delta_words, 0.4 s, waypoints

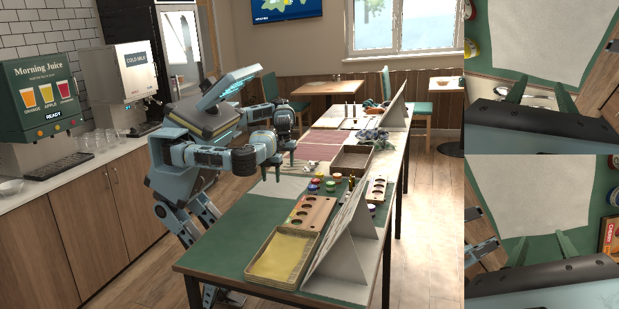R 102 690 1570, 0 100 0, 89 0 -45, 55. L 195 690 1750, -1 100 0, -89 -1 46, 55. Base. Camera 769, -4 33 94, 99 12 0

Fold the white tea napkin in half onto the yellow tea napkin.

R left 2 down 67 near 4 tipaway 0 L right 5 down 66 near 5 tipaway 0 B500500500
